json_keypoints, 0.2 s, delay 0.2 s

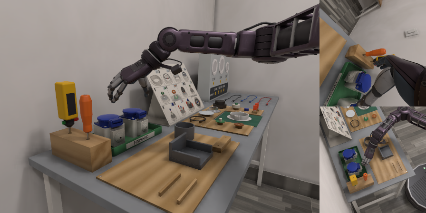R 527 -412 171, 33 -35 -88, 68 73 -3, 81, tips 13 -15 101, 17 92 103, 4 95 103, -11 95 100, -24 92 82. Base. Camera 268 138 283, 28 -93 -23, -96 -29 0
{"arm": {"points": [486.6, -370.7, 276.4, 492.5, -449.2, 172.8, 561.1, -375.6, 169.8], "thumb": [12.6, -15.3, 100.7], "index": [17.2, 92.1, 103.0], "middle": [3.9, 94.6, 102.6], "ring": [-10.6, 94.7, 99.8], "little": [-23.9, 92.4, 82.4]}, "base": [0.0, 0.0, 0.000]}

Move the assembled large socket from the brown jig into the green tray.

{"done": true}
